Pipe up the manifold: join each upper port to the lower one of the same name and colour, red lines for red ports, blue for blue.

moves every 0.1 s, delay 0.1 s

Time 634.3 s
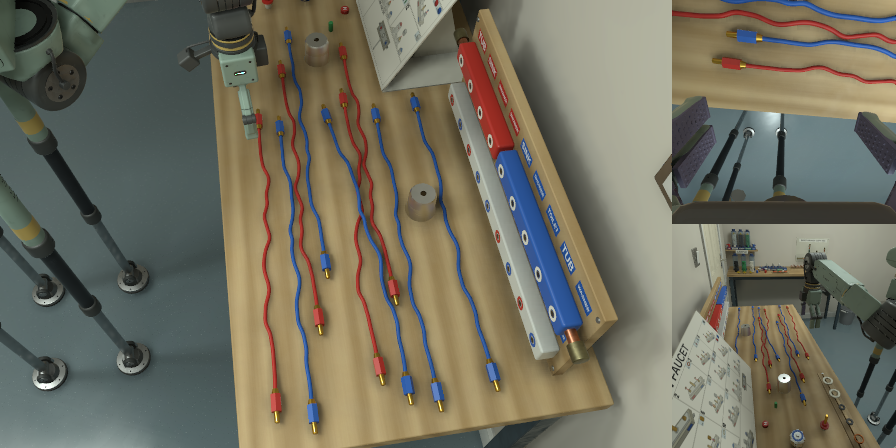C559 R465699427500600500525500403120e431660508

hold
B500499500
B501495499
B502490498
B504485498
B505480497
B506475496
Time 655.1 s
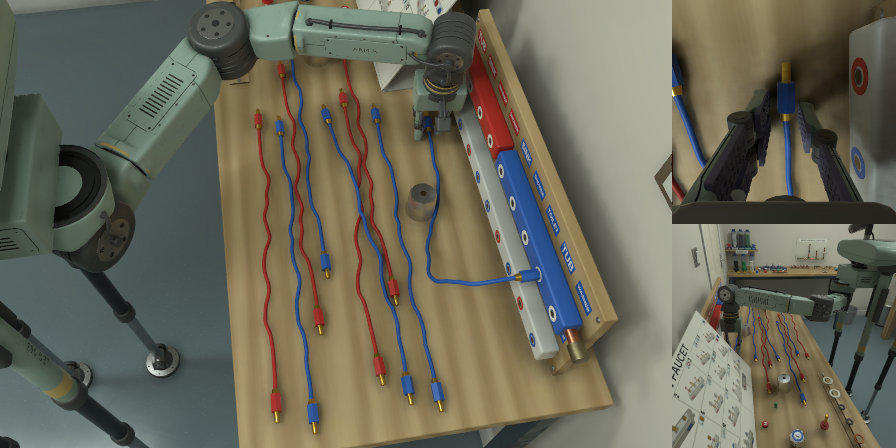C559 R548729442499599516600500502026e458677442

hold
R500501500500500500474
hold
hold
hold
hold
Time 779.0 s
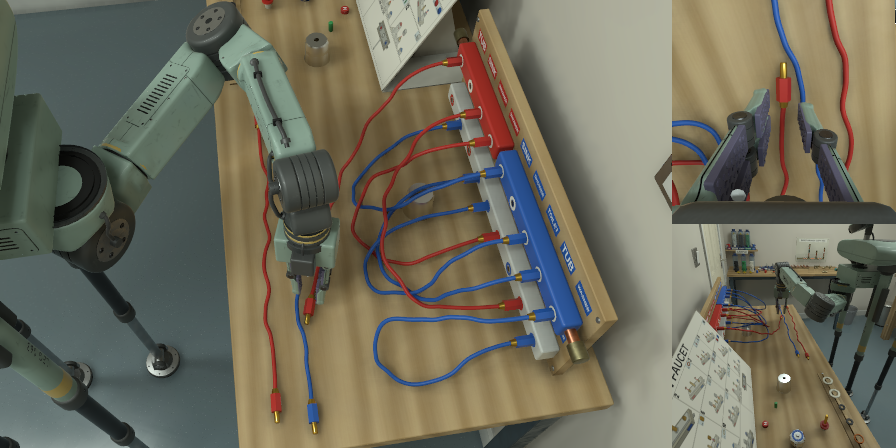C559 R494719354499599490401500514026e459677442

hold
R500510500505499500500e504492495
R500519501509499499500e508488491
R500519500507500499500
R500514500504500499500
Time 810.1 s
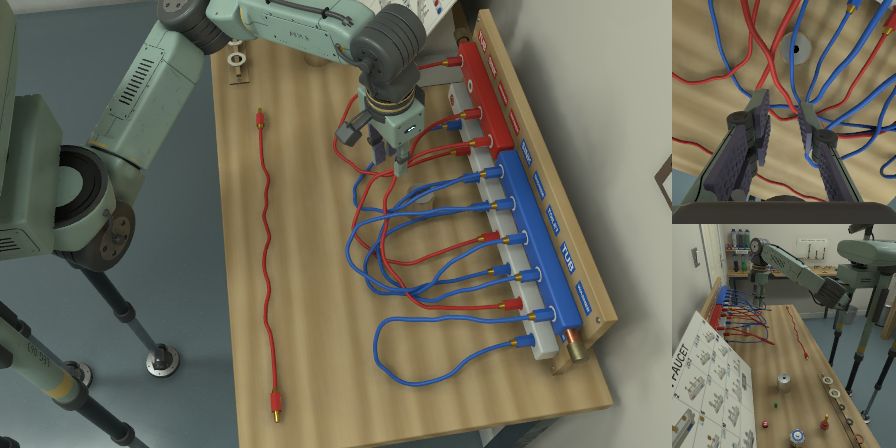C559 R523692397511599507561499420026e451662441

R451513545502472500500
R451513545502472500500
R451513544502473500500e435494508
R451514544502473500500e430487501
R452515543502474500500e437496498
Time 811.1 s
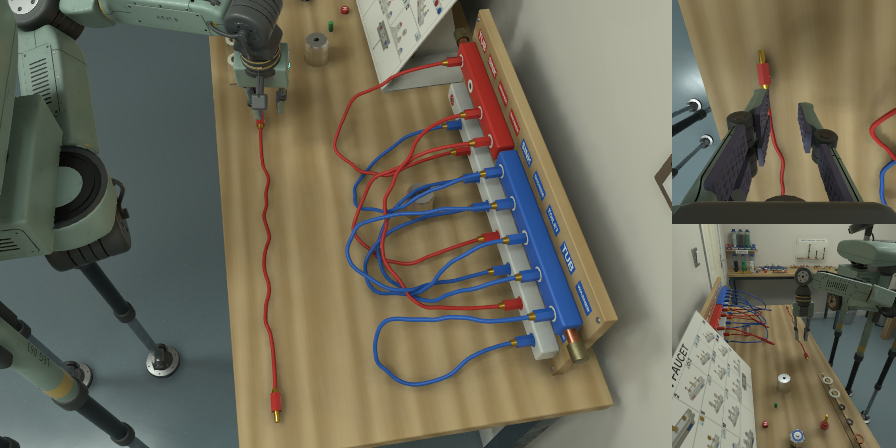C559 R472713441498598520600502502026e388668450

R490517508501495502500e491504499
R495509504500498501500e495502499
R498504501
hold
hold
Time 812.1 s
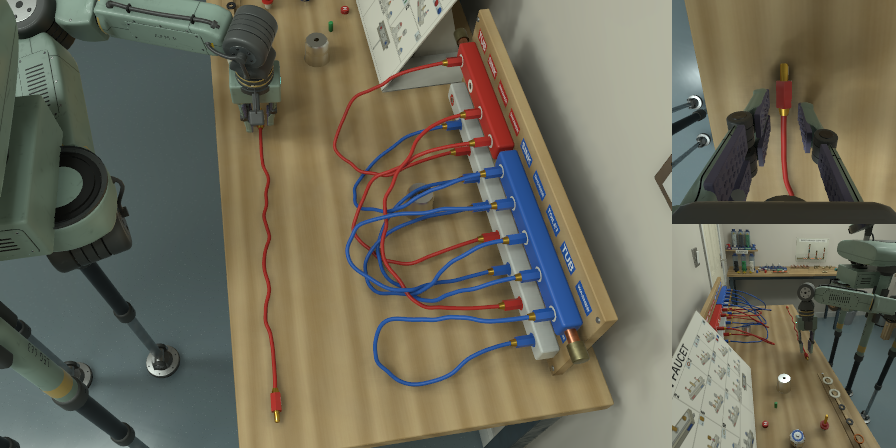C559 R468726444494598520600504509026e383673450

R500509500
hold
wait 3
R500501500500500500474
hold
hold
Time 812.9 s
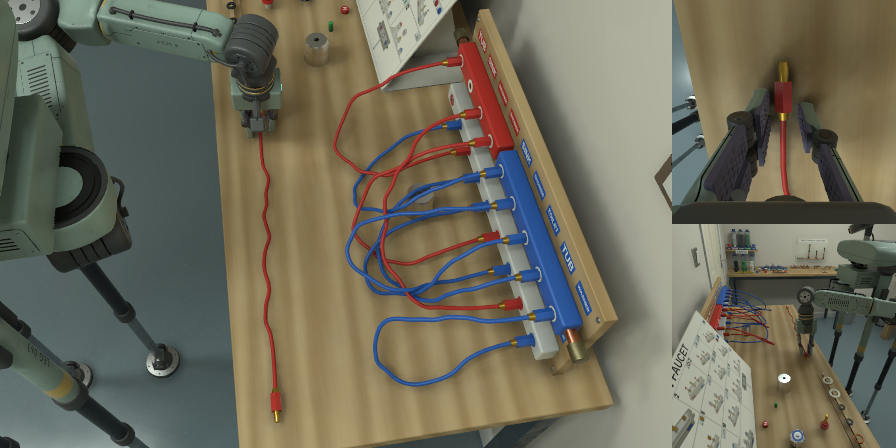C559 R468729443494598520600504508026e383675450

hold
hold
R500501500
hold
hold
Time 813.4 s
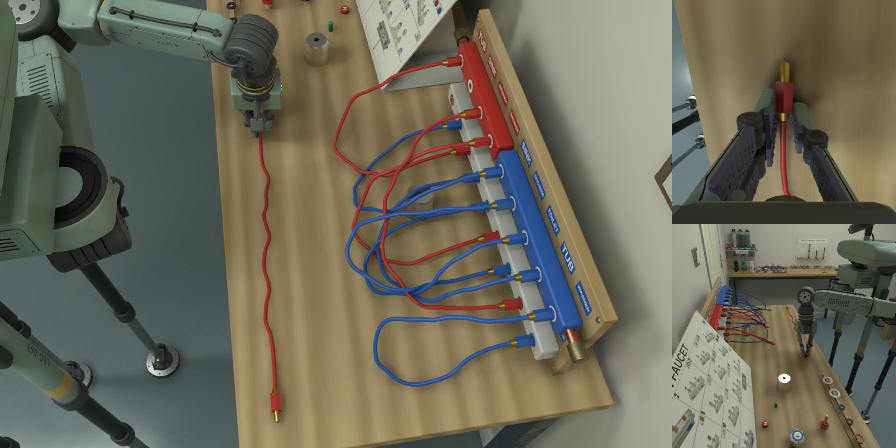C559 R468729443494598520600504508014e383675450

R502495500
R507484500
R514469501500506499500e511484499
R523456502500516498500
R530452501500524498500
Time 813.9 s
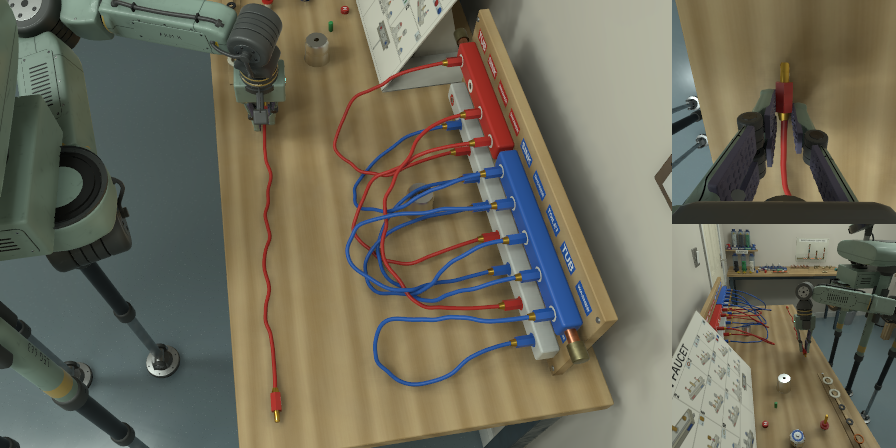C559 R471722444496598520600503505014e386672450

R536452499500529498500
R542457497500531499500e534489503
R546464494500532499500e539490502
R549472491500533499500e542495502
R550480489500532499500e543499501
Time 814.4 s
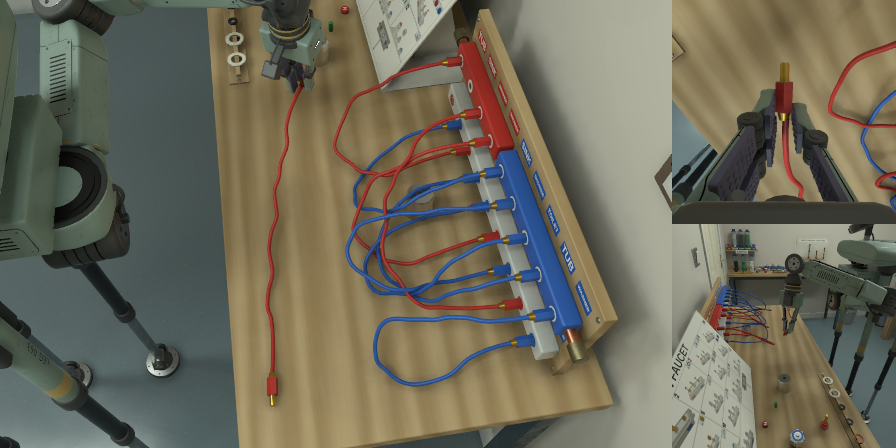C559 R492698443509598518588501453014e403666452

R552484488500532499500e546500499
R554487488501532499500e548501496
R557492489503531500500e551499491
R558499491507530502500e553497486
R554510497513527504500e548497484
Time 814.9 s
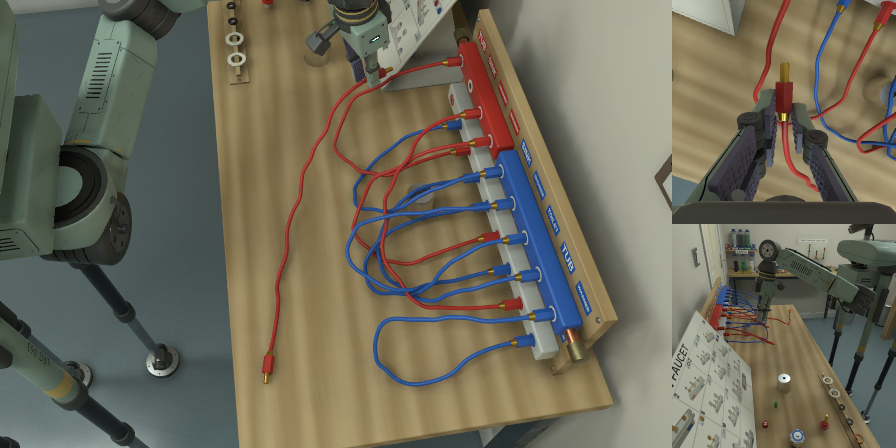C559 R520689437517598511546502411014e429665450

R544525505521520504500e536498486
R532540515524512504500e523503491
R522551522523506503500e516510497
R514550524518502502500e510514501
R508541520510500501500e504513503
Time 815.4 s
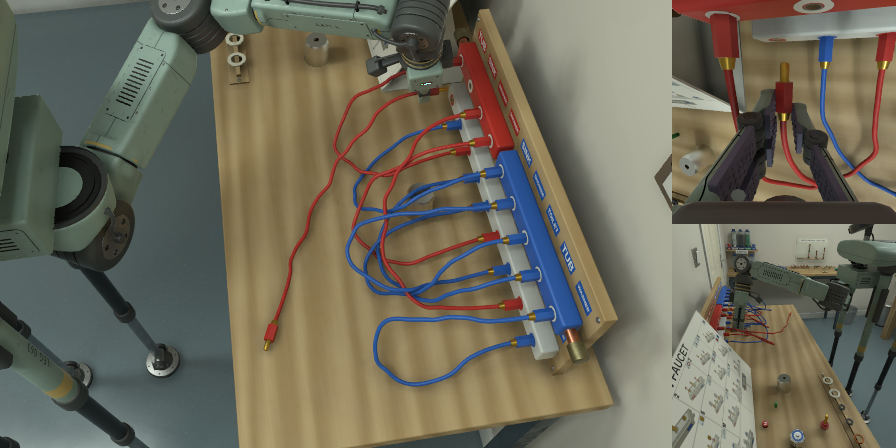C559 R542704441515591538514536408014e448666444

R504528514504500500500
R502518510
R501509505
R499504502
hold
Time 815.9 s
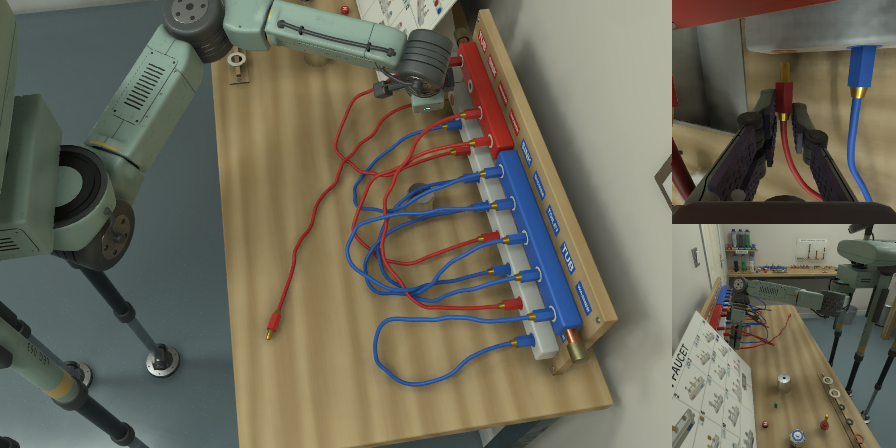C559 R545718448514587547514545412014e450671445

hold
hold
R503500501501499500500
R507500501501498500500
R508501501
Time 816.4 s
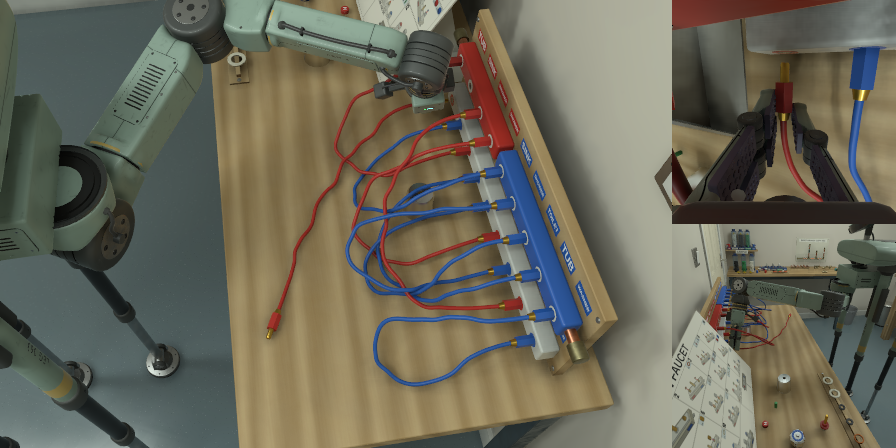C559 R545719448513587547515546412014e450671445

R508501501
R508500502500500499500
R510500501
R512500502500501498500
R513500502501501497500
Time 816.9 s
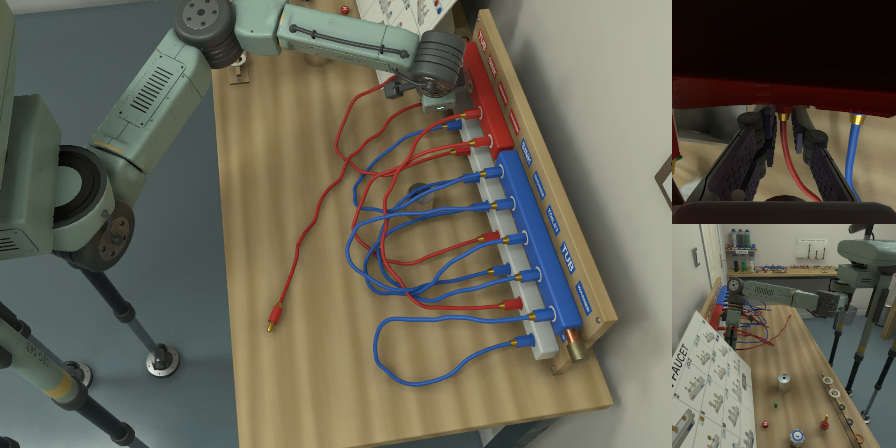C559 R549719449513587547516545412014e454672443

R512500502
R513500502
R512501502
R510500501
R503500501500501498500
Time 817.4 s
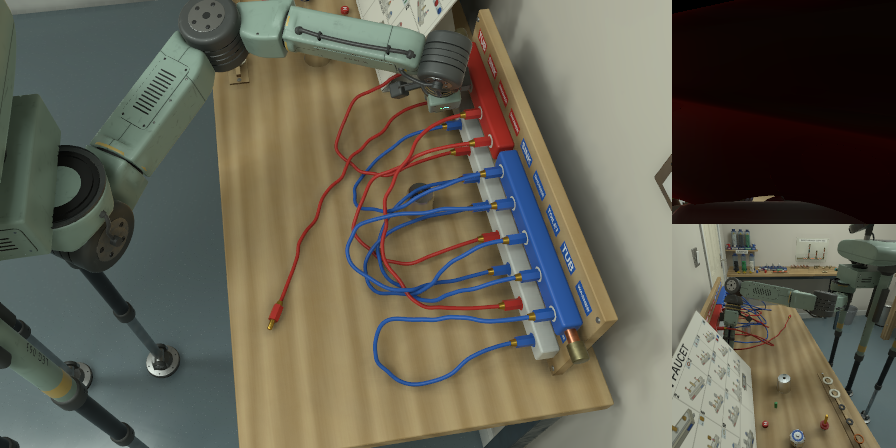C559 R552719449513587548516546412014e456673442

R497500500500501500500e496495501
hold
R497500499
hold
hold
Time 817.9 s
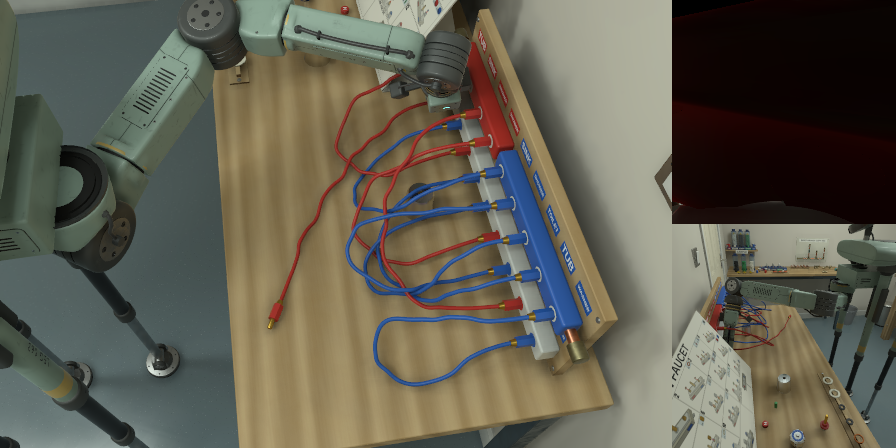C559 R552719449514587548515546412014e455672442

R500499500500500500500
hold
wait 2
R499500500500500500510
R499500500500500500507
hold
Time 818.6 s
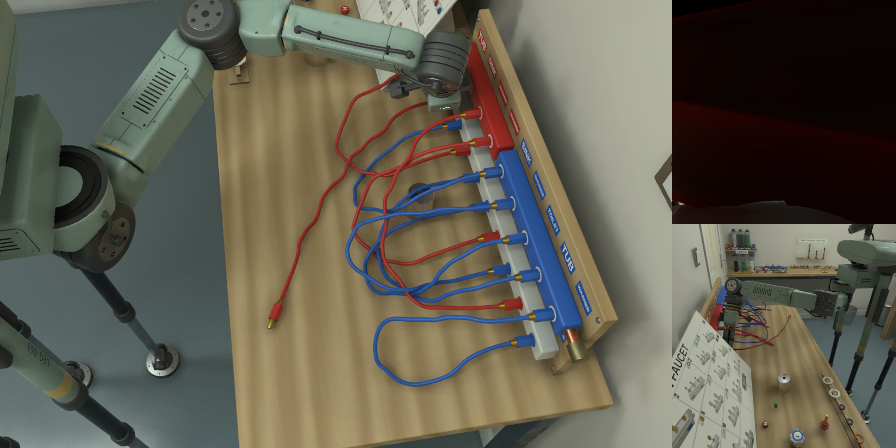C559 R552719449514587548515546412014e455672442

hold
R500500500
R499500500
R498500500
hold
hold
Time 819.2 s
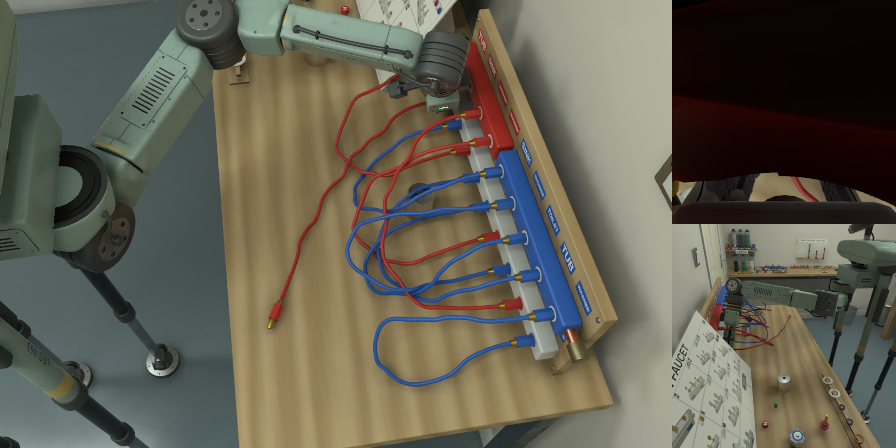C559 R551719449514587548515546412021e455672443

hold
R500500500499500501479
hold
R500500499500500500500
R500500500
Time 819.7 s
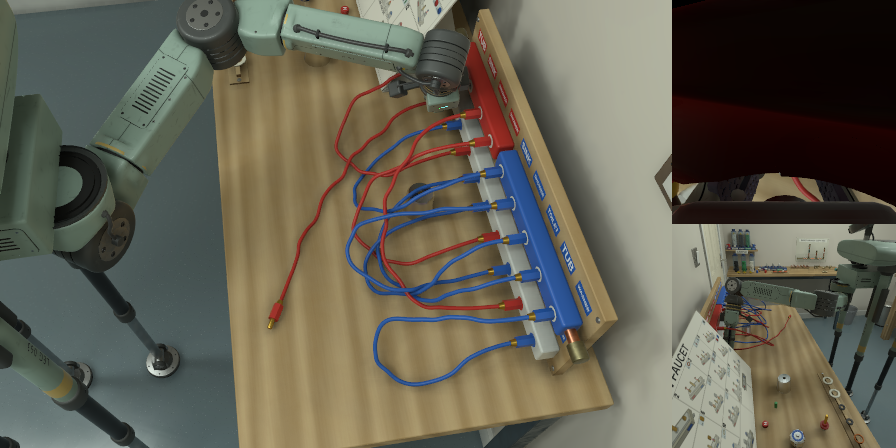C559 R551719449513587547515545412014e455672442

hold
hold
hold
hold
R503500501
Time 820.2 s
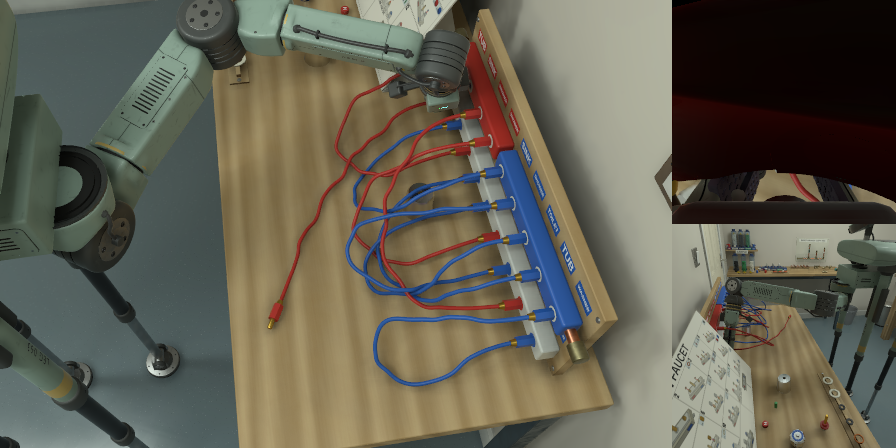C559 R551719449513587547515545412014e455672442

R506500501
R509500501
R510500502
hold
hold
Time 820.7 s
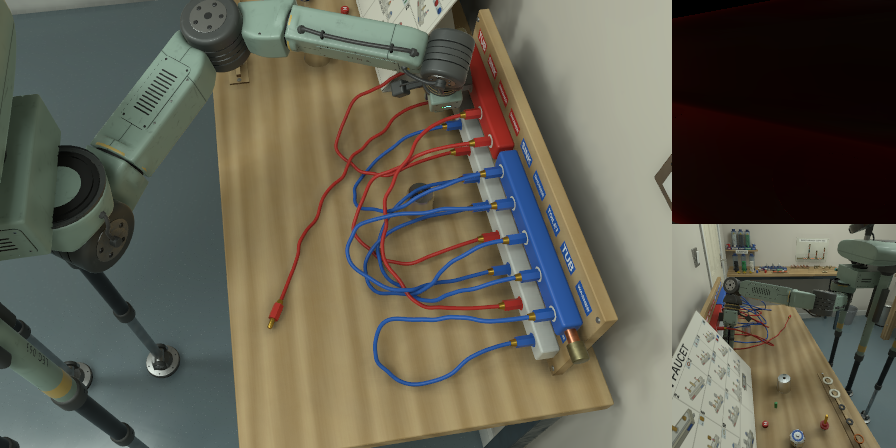C559 R551719449511588547515545412014e457672441

R504501501
R499501500
R498500500
hold
hold
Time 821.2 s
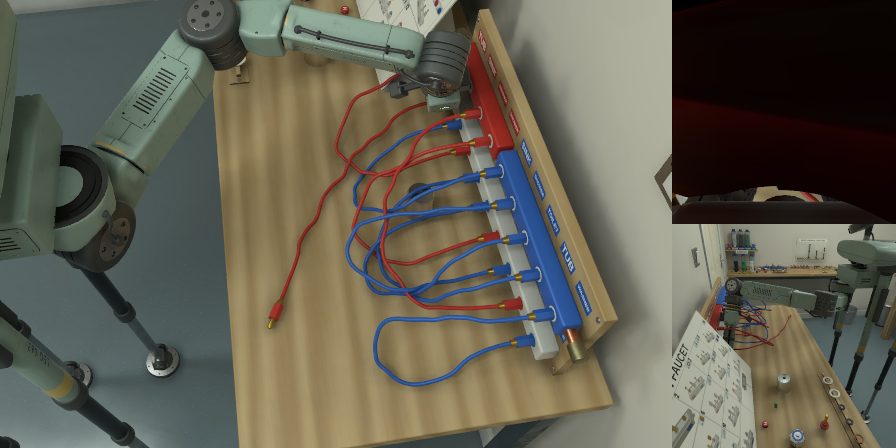C559 R551719449513587547515545412014e455672442

R499500500500500500512
hold
hold
hold
hold
hold
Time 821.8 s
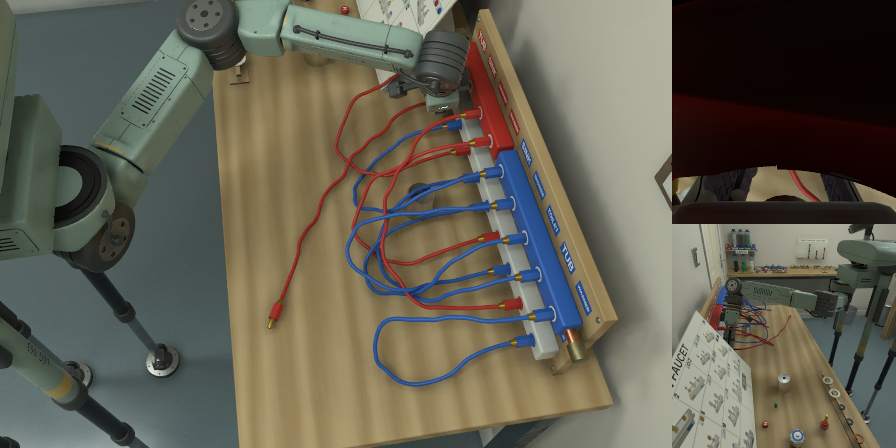C559 R551719449513587547515545412026e455672443

R498494497
R494485491
R488473485498500499500e491485500
R482461479494500499500e486479500
R478454477487502499500e482483503
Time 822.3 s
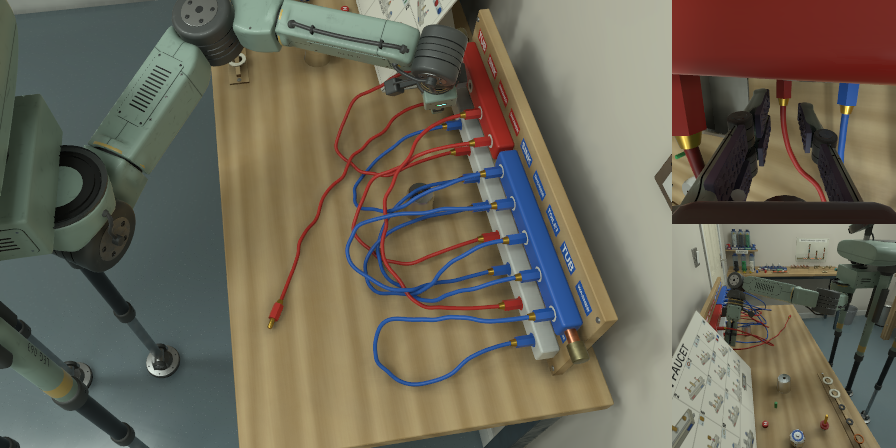C559 R548712445514587546516544412026e453669443

R477451476477505498500e478493508
R474457473474511499500e477501511
R471470466477518501500e480507511
R468483457483525503500e484510510
R466496453490529504500e484506508
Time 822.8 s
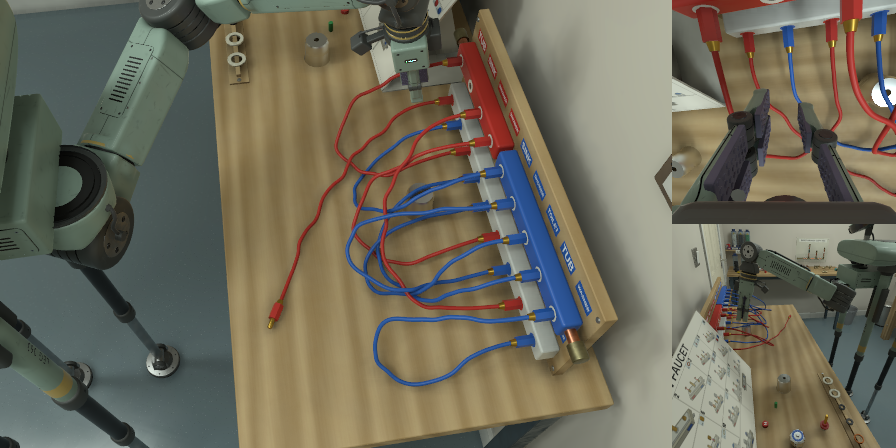C559 R535690430520597510500510401026e442665447

R466505451495532504500e484501506
R466510451498533503500e490505505
R468512453499533503500e496508504
R469513454500533503500e496500501
R470512456501532503500e499498500
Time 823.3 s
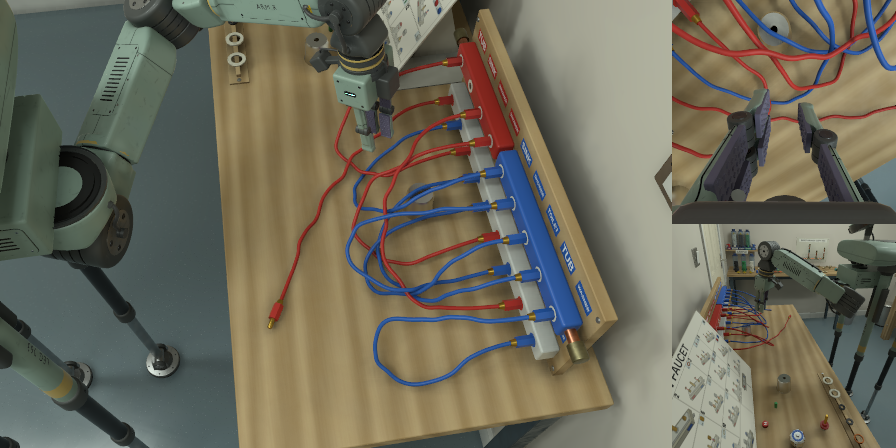C559 R517692405515599492445501416026e436668450

R469511455501533502500e507505500
R470511456500532502500e513510499
R470512455501533502500e518510497
R470514455501532502500e519503494
R469516454501532502500e515492492
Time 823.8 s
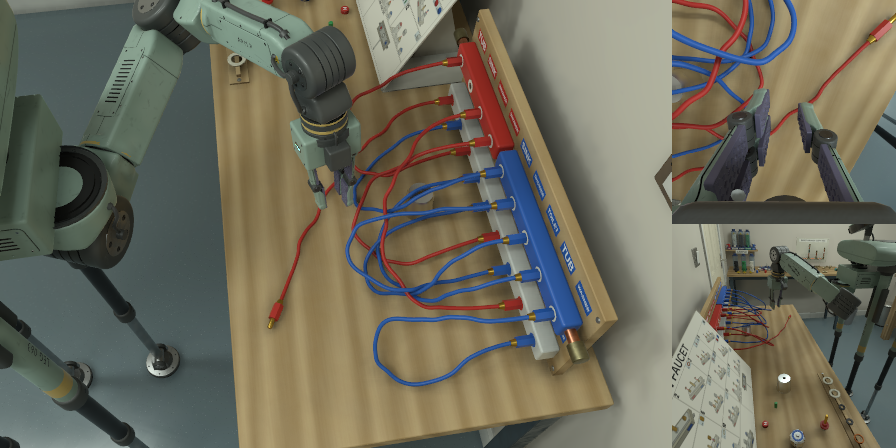C559 R501698380506599489407501463026e440670449

R468522454501532501500e519496491
R469530456501531500500e528508489
R474534463501527500500e529512489
R481532474501521501500e524512491
R488524483500513500500
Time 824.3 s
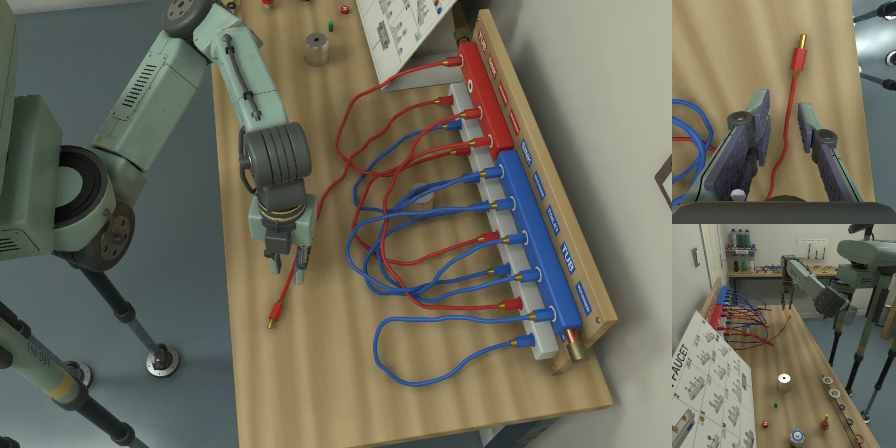C559 R485712357499600492402501518026e452671444

R494516491499506500500
R497509496499503500500
R499503498500501500500
hold
hold
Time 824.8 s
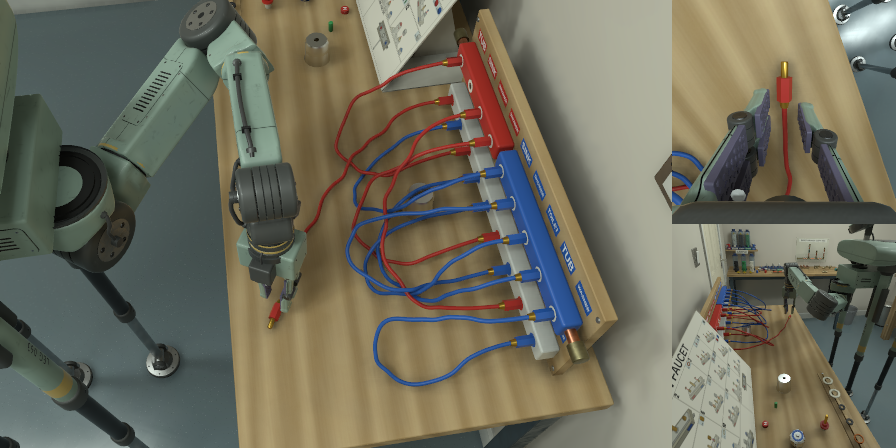C559 R481720352498600493405500532026e457674442

hold
R500507501
R500515501
R500518500
R500517500
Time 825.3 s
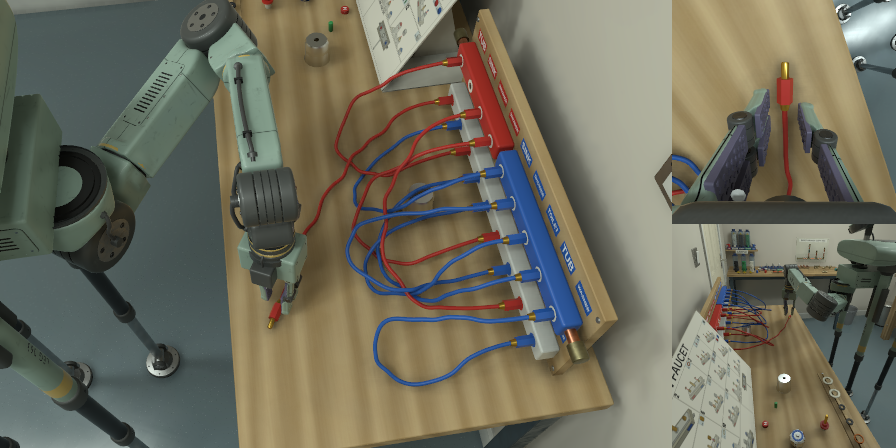C559 R481723352498600493405500531026e457676442

R500513500e499504502
R500509500e499501501
R500504500
hold
hold
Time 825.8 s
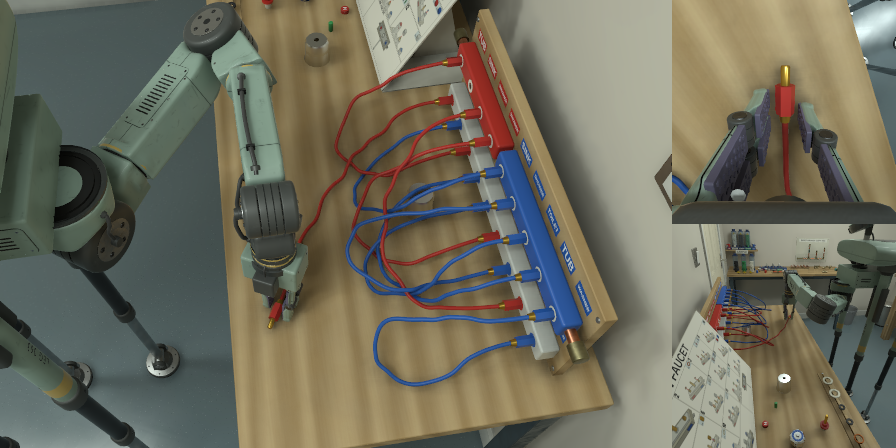C559 R481729352498600493405500531026e457678443

R500500500499500501474
hold
R500501500500500500500
hold
hold
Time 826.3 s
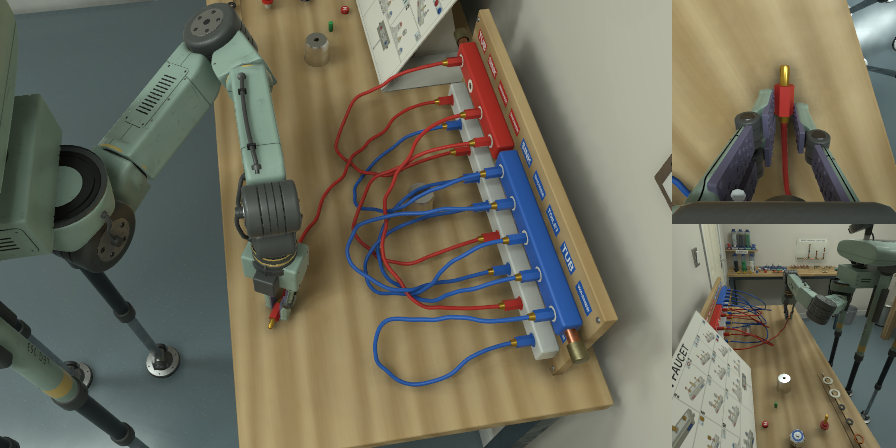C559 R481729352498600492405500531016e457679443

hold
hold
hold
R501494501
R503484504
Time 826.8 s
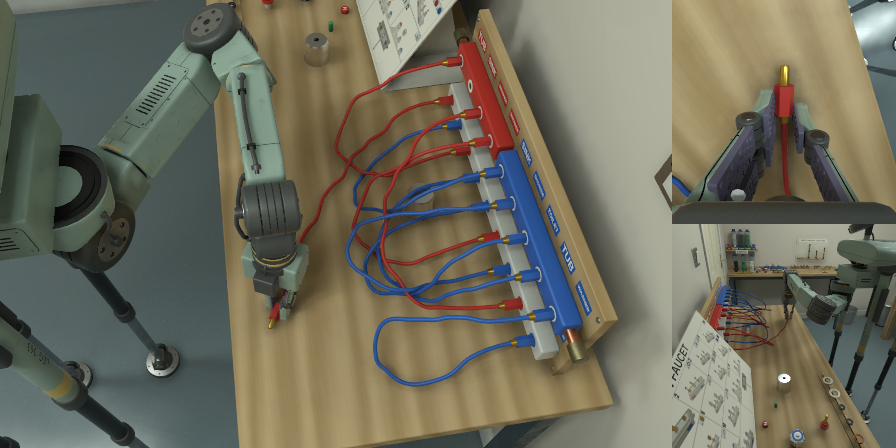C559 R481729352497600492405500531015e457679443

R508471510500494500500
R514458517500484500500e483479504
R519455524500477500500e477475505
R524460531500473500500e474477505
R528466538501469501500e473480506
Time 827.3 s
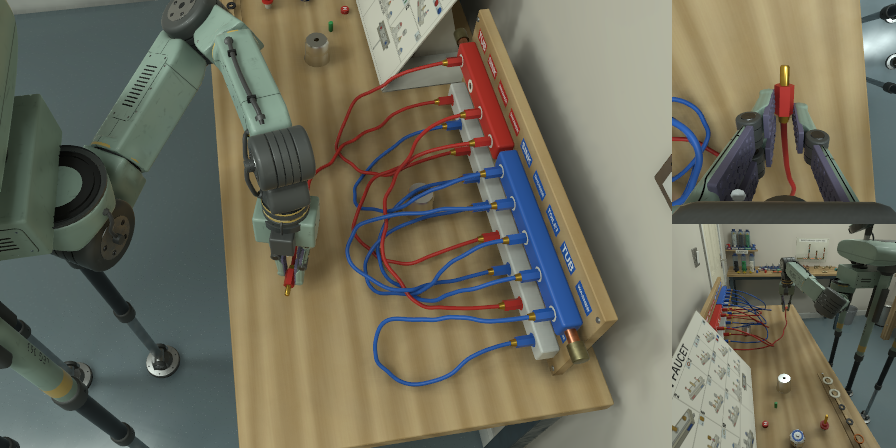C559 R488710361500600491400501506015e450671445

R529475541501468501500e476483504
R528482540501469500500e479486503
R529486541501469499500e481487502
R528489540501470499500e486488500
R528490540501470499500e489488498
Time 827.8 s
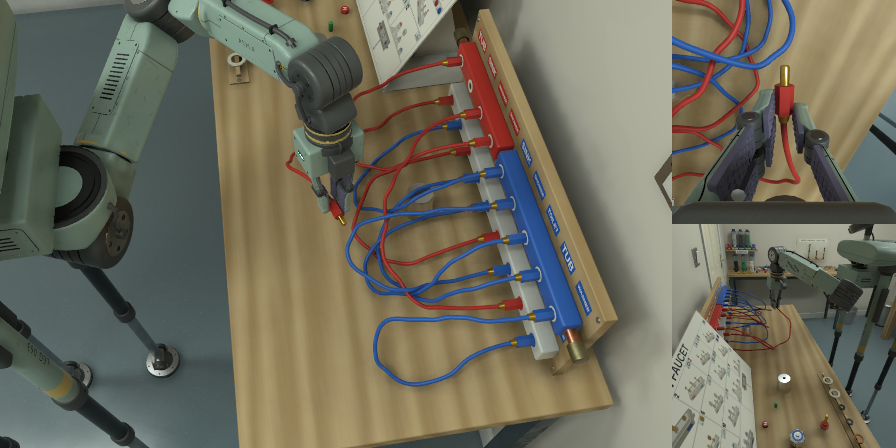C559 R504698383504600492414499449015e438662447

R528490540501470500500e493487496
R528489540501469500500e497487495
R528489540501469499500e501491495
R529489543501469499500e509501497
R531490544501469500500e514502496
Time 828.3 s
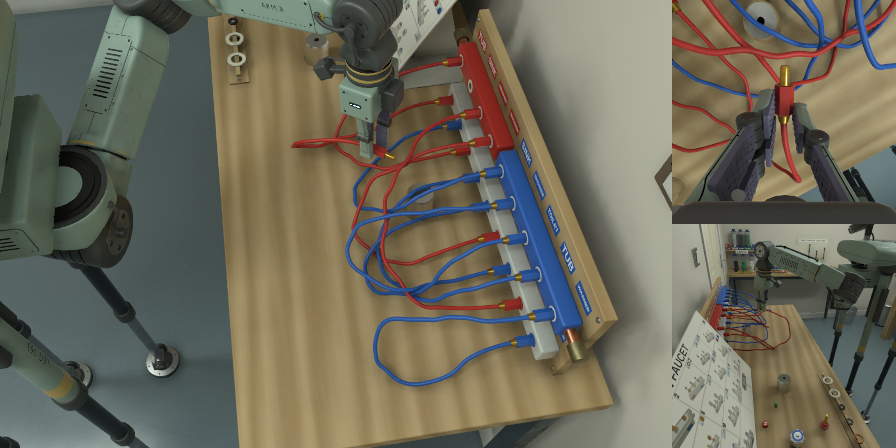C559 R519692406507600496457500410015e435656445

R533490544501470500500e517496492
R536493544501471499500e521494489
R541499543501472499500e527499487
R540506535501479499500e530504487
R533511522501490499500e526506489
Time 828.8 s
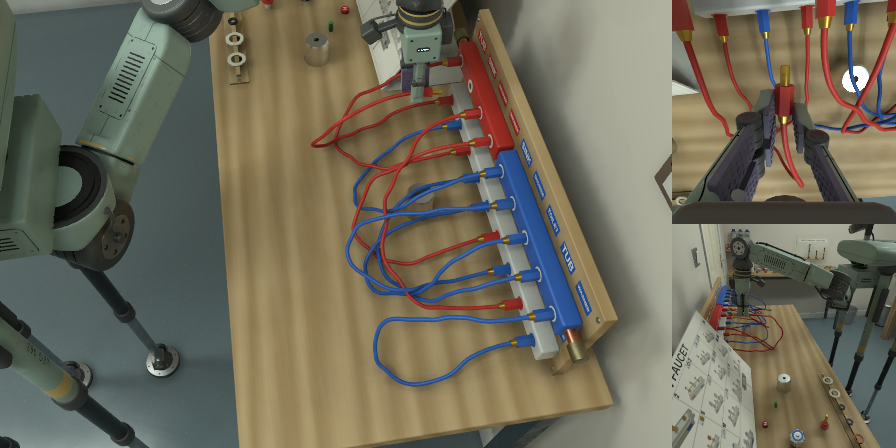C559 R538689430507600500511499401015e447656440

R524512512
R515510504
R508506501
hold
R501501499
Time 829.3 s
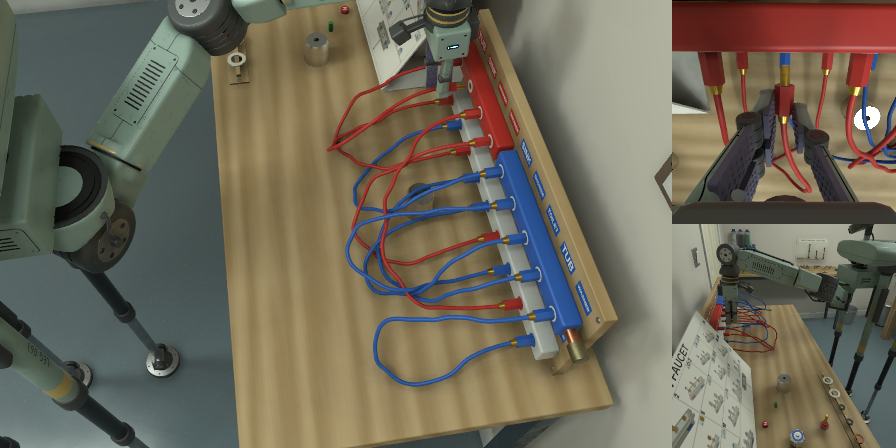C559 R547693435508600501516500401015e456659436

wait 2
R500500500
hold
R502500500500499501500
R504499501500498502500
R507499501
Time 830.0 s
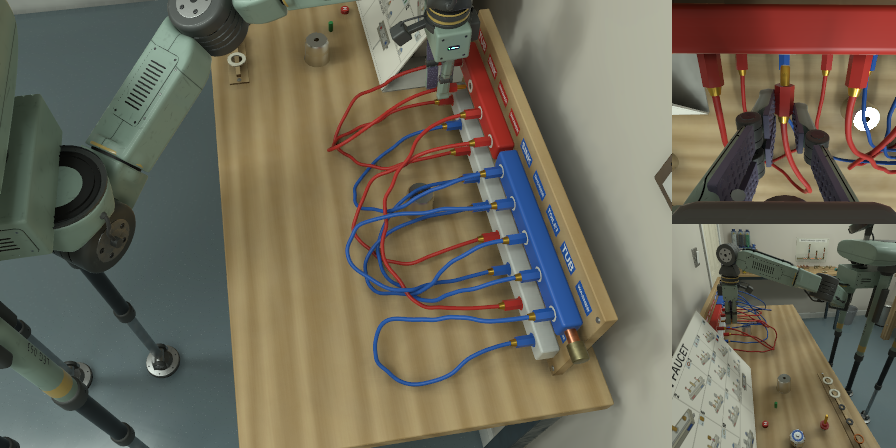C559 R548693435508600501516500401015e457659436

R508500501
R508500501
R509500501501500499500
R510500502501499498500
R513501502
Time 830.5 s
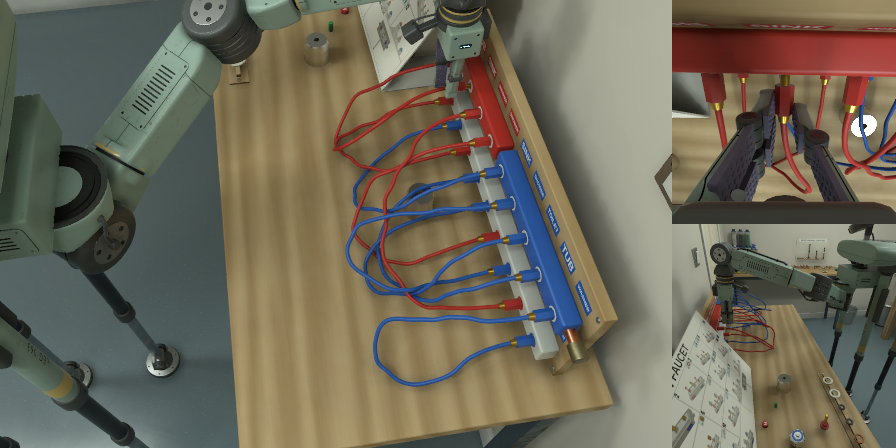C559 R551693436506600501517500402015e462660433

R512501502500500498500
R512501502
hold
R508501502
R503500501
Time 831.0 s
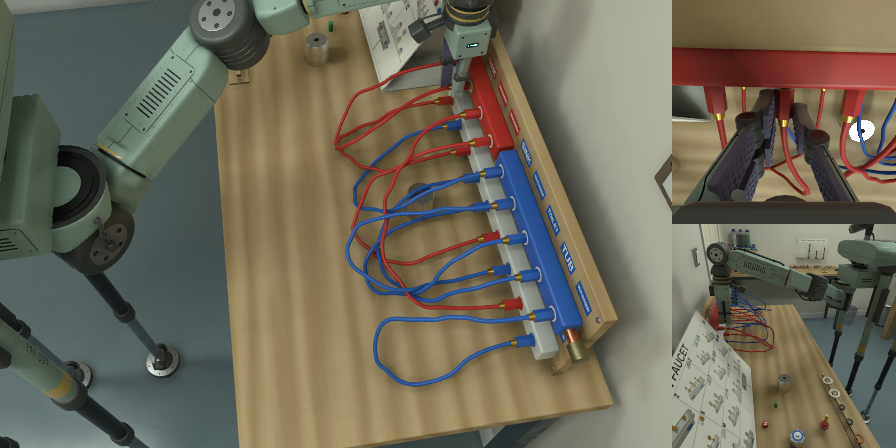C559 R554693436505600501518500402015e465661430

R499500500501500499500
R498500500
hold
hold
R504500501
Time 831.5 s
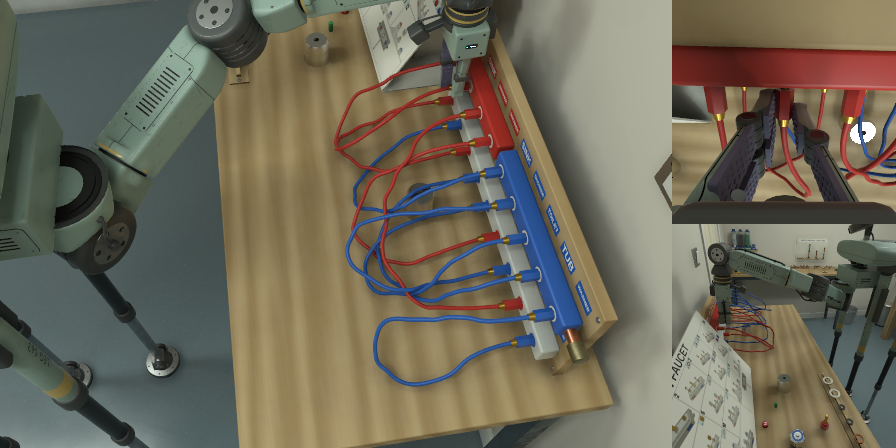C559 R554693436507600502518501402015e464660432

R508500501e509498491
R511500502
R512500502
R512500502
R510500502
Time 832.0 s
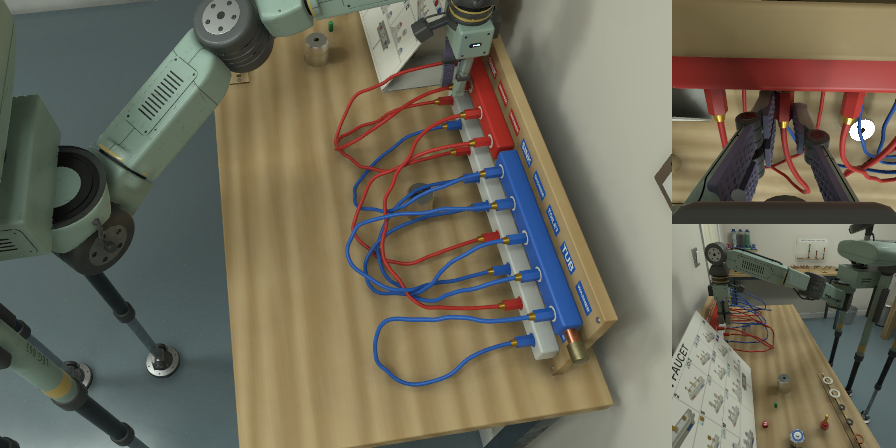C559 R554693436503600501517500402015e467660428

R505500501
R500500500
R499500500
hold
hold
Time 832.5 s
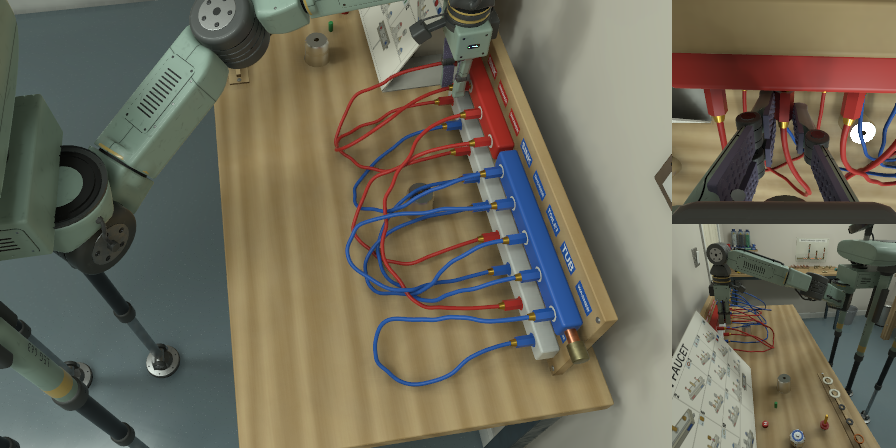C559 R554693436506600502518501402015e465660431

R500499500499500499510
R500499500499500499506
R500500500500500500500
hold
hold
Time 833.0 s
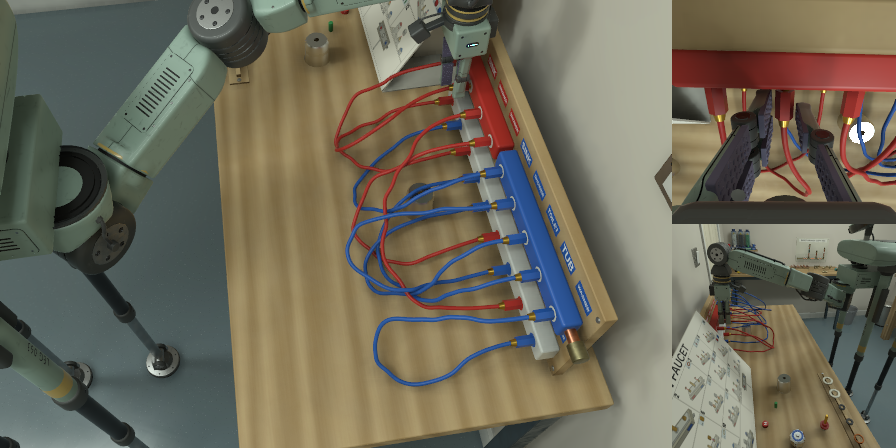C559 R554693436507600501518500402021e464660431

R498500500
R497500500
R498500500
R499500500
hold
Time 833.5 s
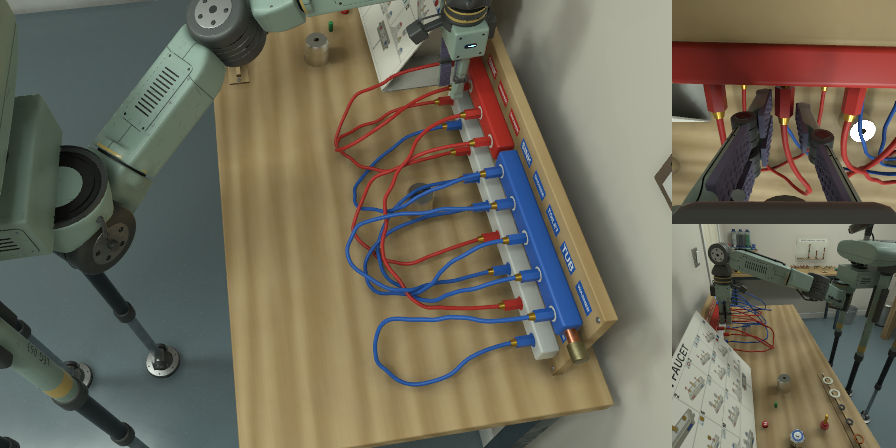C559 R553693436506600501518500402021e463660432

hold
R500500500500500500479
hold
hold
hold
hold
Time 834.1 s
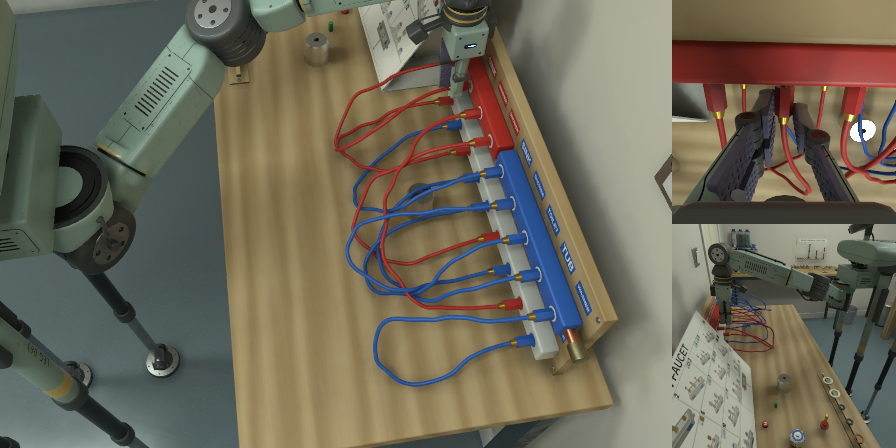C559 R553693436506600501518500402016e463660432

hold
hold
hold
hold
hold
R504500501
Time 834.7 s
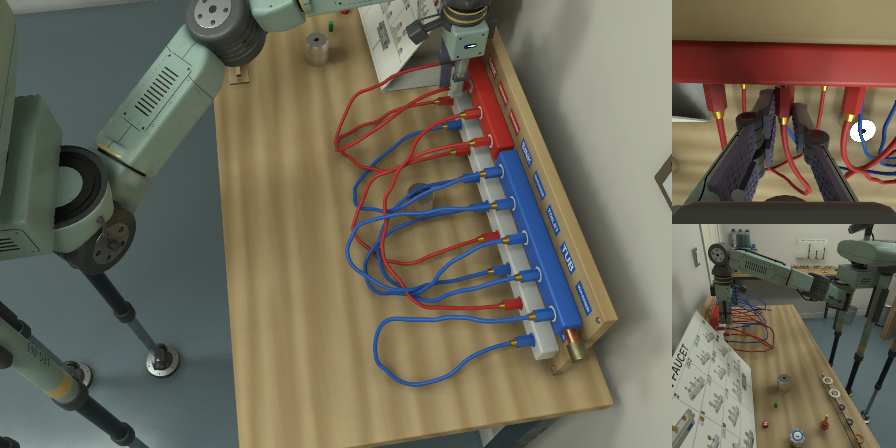C559 R553693436506600501518500402015e463660432

R508500501
R511500502
R513501502
hold
hold
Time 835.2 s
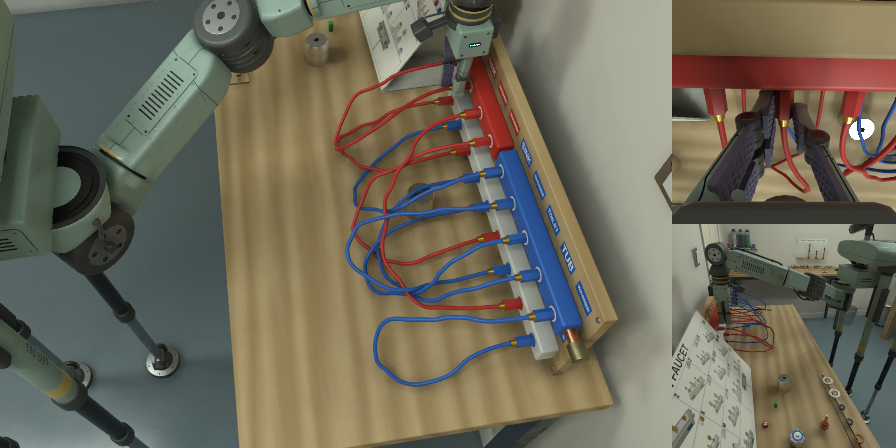C559 R555693436504600500517500402015e467661429

R501500501
R496500500
R495500500
hold
hold
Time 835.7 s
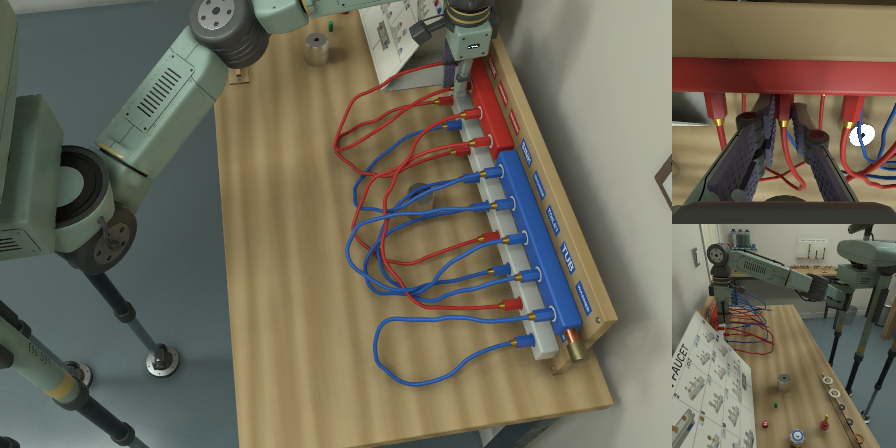C559 R555694436507600501518500402015e464660431

R499499500500500500500
hold
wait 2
R500500500
hold
hold
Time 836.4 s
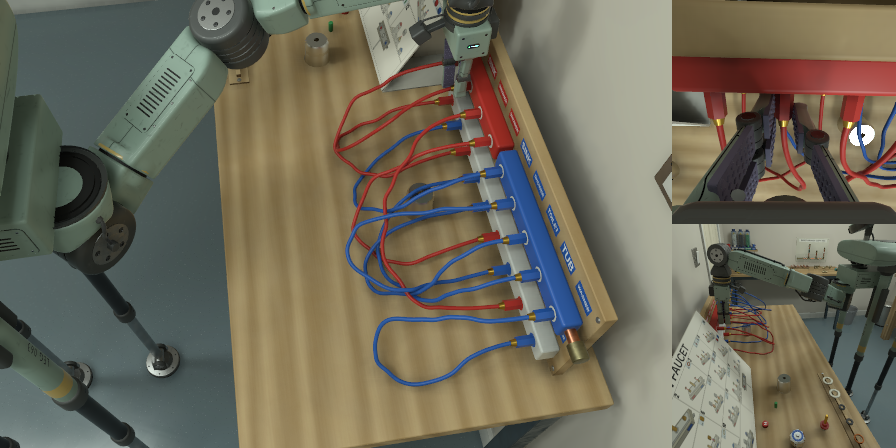C559 R555694436508600501518500402015e464661431

hold
R500500500500500500525
hold
hold
hold
hold
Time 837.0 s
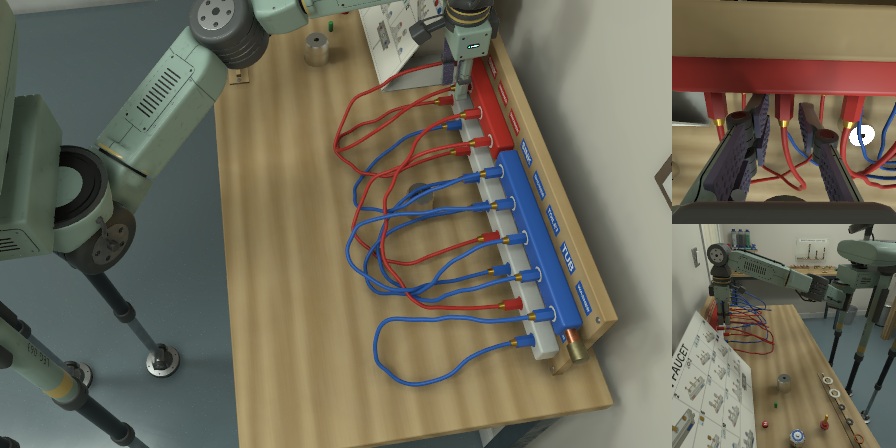C559 R555694436508600501518500402031e464661431

hold
hold
R495494499500500501500
R489486498
R480479497
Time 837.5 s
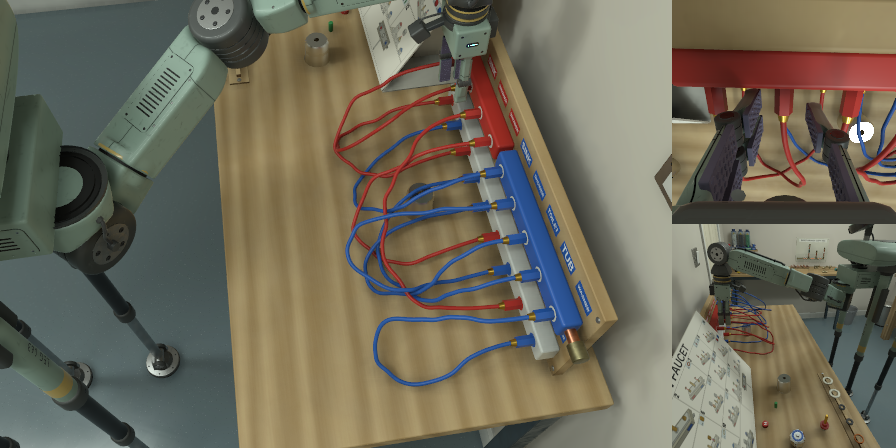C559 R553692436507600501518500402040e464660431

R470477496
R462480495e466485515
R457486494e460487517
R455490493e458492517
R454492493e459494515
